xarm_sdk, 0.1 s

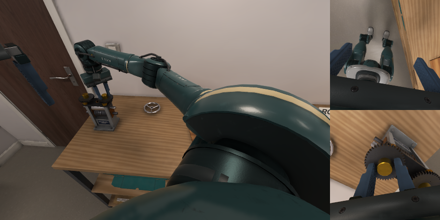R 623 -310 219, 1 -1 -100, 20 98 -1, 32. L 351 -32 445, 0 0 -100, 0 -100 0, 110. Base. Head -54 41. Camera 78 -68 573, 44 -61 -66, -81 -58 0
right.set_servo_cartesian([622.5, -310.4, 219.4, -179.4, 0.5, 168.6])
right.set_gripper_position(250)
left.set_servo_cartesian([350.8, -31.9, 444.7, 180.0, 0.0, 0.0])
left.set_gripper_position(850)
base.move(0.0, 0.0, 0.0)
head.move(-54.3, 41.3)

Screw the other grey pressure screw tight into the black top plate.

right.set_servo_cartesian([623.0, -311.2, 220.2, -179.4, 0.4, 174.2])
left.set_servo_cartesian([350.9, -31.9, 444.4, 180.0, 0.0, 0.0])
base.move(-0.1, 0.0, 0.0)
